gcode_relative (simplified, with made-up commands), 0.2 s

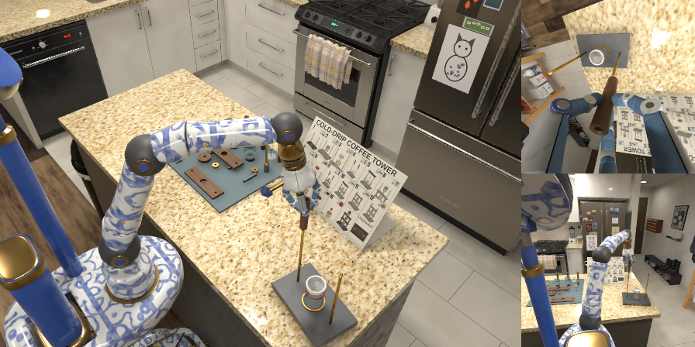R 459 -312 361, 12 -21 -97, 66 74 -7, 15, tips 0 -18 147, 13 7 145, -12 6 146. Base. Camera -105 -787 1163, 48 55 -68, 75 -66 0

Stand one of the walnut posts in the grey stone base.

G91 G1 X-1.1 Y-1.0 Z-4.3 A0.0 B0.0 C0.0 S0.4
